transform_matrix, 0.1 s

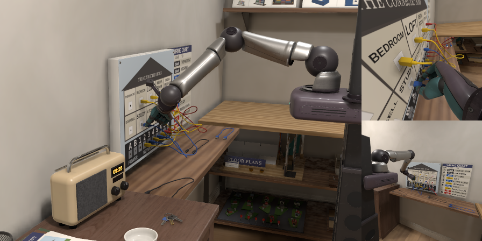R 713 78 208, 66 -4 -75, -8 -100 -1, 3, tips 15 34 124, 16 59 126, 7 45 63, -10 43 55, -22 42 50. Base. Camera 57 1600 624, 31 -92 -24, -95 -32 1
matrix: 0.743 -0.077 0.664 0.713 -0.065 -0.997 -0.043 0.078 0.666 -0.011 -0.746 0.208; gripper: 0.003; thumb: 0.015 0.034 0.124; index: 0.016 0.059 0.126; middle: 0.007 0.045 0.063; ring: -0.010 0.043 0.055; little: -0.022 0.042 0.050
base: 0.000 0.000 0.000

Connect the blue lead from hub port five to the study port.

matrix: 0.743 -0.076 0.665 0.716 -0.064 -0.997 -0.042 0.078 0.666 -0.011 -0.746 0.209; gripper: 0.000; thumb: 0.016 0.044 0.121; index: 0.018 0.047 0.122; ring: -0.011 0.043 0.055
